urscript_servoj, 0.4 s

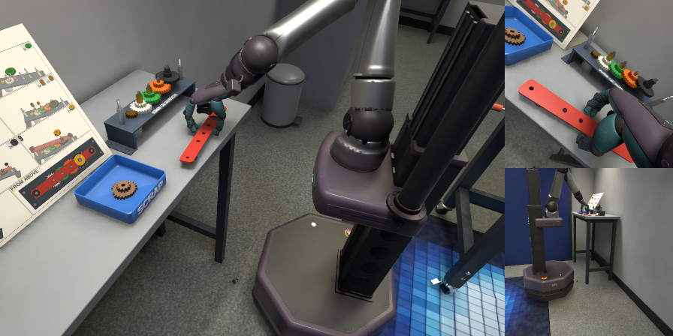R joints 69 29 97 126 -71 39 71, 464 95 843, -1 7 -100, 100 2 -1, 42, tips 15 18 124, 24 75 125, 6 75 125, -10 40 66, -21 39 60. Torso joints 492. Base. Camera 229 742 1357, 11 -72 -68, -96 -25 10
servoj([1.2054, 0.5140, 1.7000, 2.1912, -1.2447, 0.6802, 1.2417])
rq_move(144)
set_thumb([0.015, 0.018, 0.124])
set_index([0.024, 0.075, 0.125])
set_middle([0.006, 0.075, 0.125])
set_ring([-0.010, 0.040, 0.066])
set_little([-0.021, 0.039, 0.060])
set_torso([0.492])
set_base([0.000, 0.000, 0.0000])

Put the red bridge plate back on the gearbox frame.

servoj([1.1925, 0.5033, 1.6782, 2.1995, -1.2632, 0.6621, 1.2638])
set_thumb([0.015, 0.019, 0.124])
set_index([0.023, 0.075, 0.125])
set_middle([0.006, 0.076, 0.125])
set_little([-0.021, 0.039, 0.059])
set_base([0.000, 0.000, -0.0002])
